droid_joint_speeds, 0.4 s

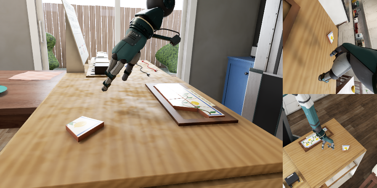R joints -15 76 86 -22 -42, 647 149 75, 27 -35 -90, 67 74 -9, 53, tips 15 0 124, 15 94 125, 6 44 74. Torso joints 936. Camera 726 674 203, -26 -92 -29, -96 26 3

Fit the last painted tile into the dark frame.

[-0.14, 0.43, -0.98, 0.43, -0.83, 0.44, 0.000, 0.000, 0.000, 0.000, 0.000, 0.000, 0.000, 0.000, 0.000, 0.000]
